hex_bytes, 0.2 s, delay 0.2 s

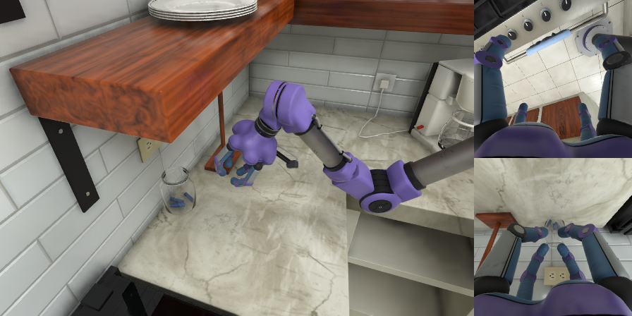R -25 530 653, -46 87 20, -84 -35 -41, 35, tips 0 -27 179, 27 0 179, 0 27 179, -27 0 179. L 218 427 -133, 0 100 0, -1 0 100, 195, tips 0 110 179, 110 0 179, 0 -110 179, -110 0 179. Camera 726, -1 60 80, 100 2 0

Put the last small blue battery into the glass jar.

8078007FE800800800D2D800800800800800800800800800800800800800800800800800800000800800800800800800800800800800800800
